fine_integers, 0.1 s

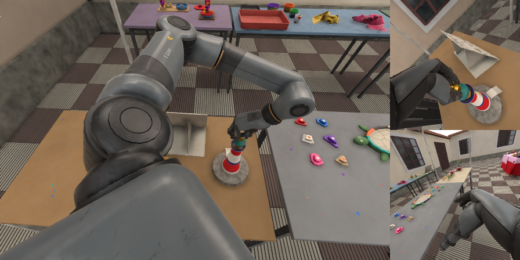R 423 -349 373, 47 58 -67, 81 -58 6, 96, tips 17 -13 122, 29 106 123, 6 107 125, -18 107 121. L 438 283 267, 1 -1 -100, 73 -69 1, 17, tips 17 -29 123, 25 -61 125, 6 -63 124, -13 -42 57. Base. Head 56 52. Camera 93 63 777, 34 51 -79, 83 -55 0
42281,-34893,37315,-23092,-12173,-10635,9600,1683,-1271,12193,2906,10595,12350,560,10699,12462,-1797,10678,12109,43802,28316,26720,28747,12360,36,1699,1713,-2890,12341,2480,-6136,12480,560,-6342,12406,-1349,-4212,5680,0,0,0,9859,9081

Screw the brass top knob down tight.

42206,-34943,37338,-23084,-12172,-10648,9600,1682,-1267,12195,2905,10593,12350,560,10697,12462,-1797,10676,12109,43653,28105,26728,30918,5107,102,242,1719,-4445,11898,2387,-5355,12201,560,-5655,12175,-1325,-4134,5731,0,0,-1,9854,9081
